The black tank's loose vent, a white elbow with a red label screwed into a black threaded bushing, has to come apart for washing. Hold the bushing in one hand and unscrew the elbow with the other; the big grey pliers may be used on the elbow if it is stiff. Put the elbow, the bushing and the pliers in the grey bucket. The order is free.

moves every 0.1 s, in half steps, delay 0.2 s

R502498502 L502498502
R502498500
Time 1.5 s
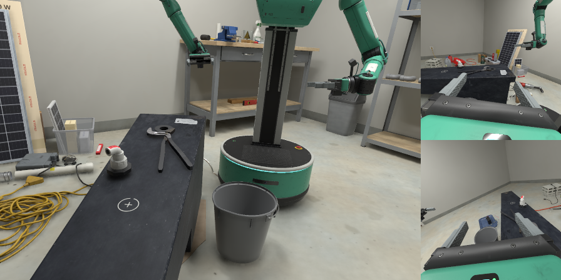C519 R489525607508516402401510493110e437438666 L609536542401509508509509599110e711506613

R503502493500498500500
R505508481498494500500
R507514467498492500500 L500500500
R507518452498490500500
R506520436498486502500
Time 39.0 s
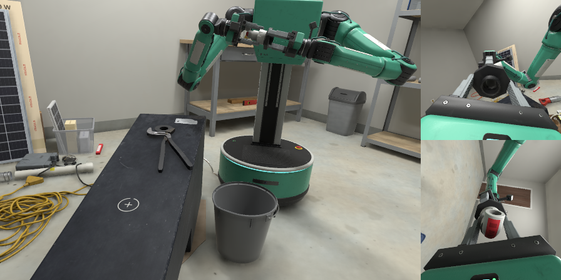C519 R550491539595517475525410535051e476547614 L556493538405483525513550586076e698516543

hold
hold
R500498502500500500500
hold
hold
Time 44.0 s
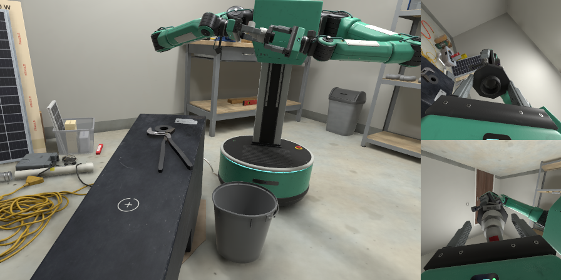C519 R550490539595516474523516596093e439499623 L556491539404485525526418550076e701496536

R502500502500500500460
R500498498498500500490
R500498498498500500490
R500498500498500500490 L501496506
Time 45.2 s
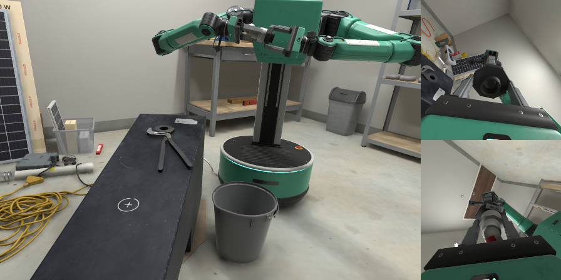C519 R550490539596515475511560579051e441504623 L557491539404485525525416548076e701496536

R502502502397484528500 L500494500504500501500
R502502502397482528500 L500494502504502501500
R502504502397482528500e529554493 L500494502504500501500
R502504502395482529500 L502492502507500503500
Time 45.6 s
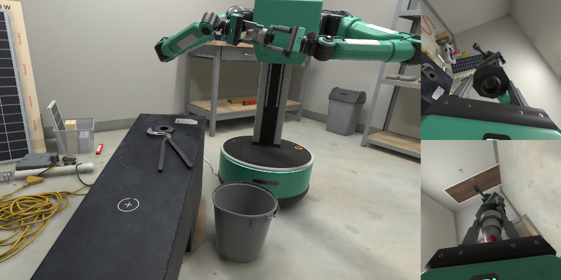C519 R550490539595515474489598517051e444512623 L557492539404486525524414545076e701495536

R502506502395482529500 L502490502507502503500
R500506502397482528500
R500508502397482528500 L500490502505502505500
R500508502397482528500 L500488502507502507500
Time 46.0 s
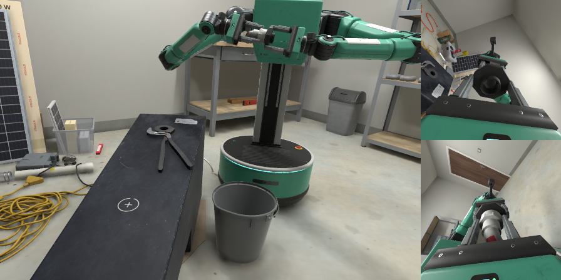C519 R550489539595515474473579445051e450522621 L557492539404488524522412543076e702493536

R500508502397482528500 L501488504507504507500
R500510500397482528500 L501488504505504507500
R500510500397484528500 L501488506505504507500e498508500
R500510500397484530500 L501488506505502507500
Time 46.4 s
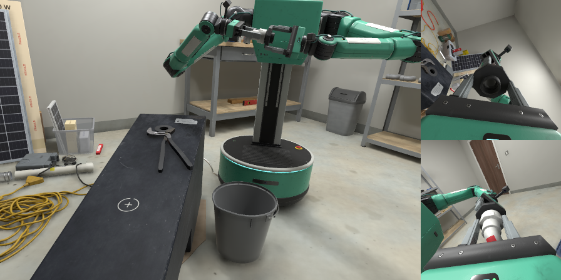C519 R550489539596514475472515405051e456530620 L556492538404488524521411540075e702492535

R500510498397484530500 L501488508505504507500
R500510498397484530500 L501488508507504507500
R499510496397486530500 L501488508
R499510496397486530500 L502490510505506507500
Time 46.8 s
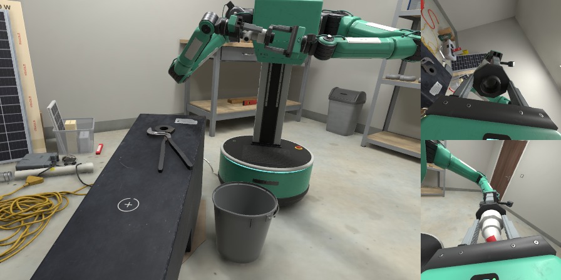C519 R550489540596514475488442419051e463537619 L557492538404488524520410537075e702491535

R497510496397486530500 L502490510505506505500
R497508496397486530500e535526488 L500490510507506505500
R497508494395486531500
R499508494397486530500 L502492510505504503500
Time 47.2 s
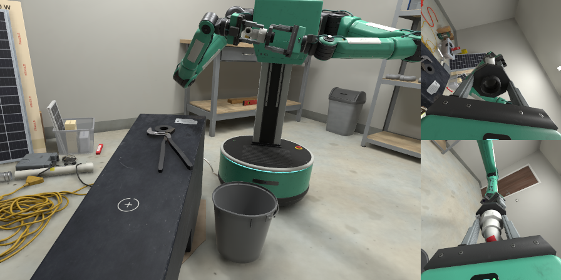C519 R550489540596514476509402480051e469543617 L557491538404487524521408534075e702492535

R499506494397486530500
R495506497419490525500 L500496510
R488504500460498514500
R486504500489502506500
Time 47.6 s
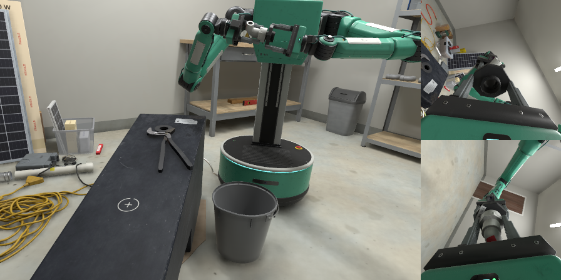C519 R550489540596514476525418552051e476548615 L557491538404486524522408532075e702492535

hold
R493504497
hold
hold
